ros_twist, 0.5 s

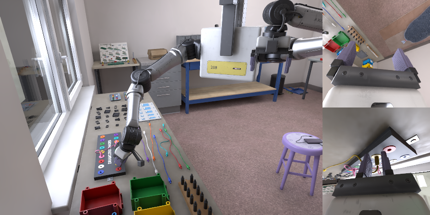R 627 -340 40, 3 -46 -89, 100 5 1, 26. L 429 221 482, 0 0 -100, 0 100 0, 94. Base. Camera 1225 250 634, -80 -47 -37, -49 87 -4

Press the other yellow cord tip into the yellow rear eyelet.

right_twist: {linear: {x: -0.002, y: 0.059, z: 0.122}, angular: {x: 0.00, y: 0.00, z: 0.00}}
right_gripper: {position: 0.026}
left_twist: {linear: {x: 0.000, y: 0.000, z: 0.000}, angular: {x: 0.00, y: 0.00, z: 0.00}}
left_gripper: {position: 0.094}
cmd_vel: {linear: {x: 0.000, y: 0.000}, angular: {z: 0.000}}
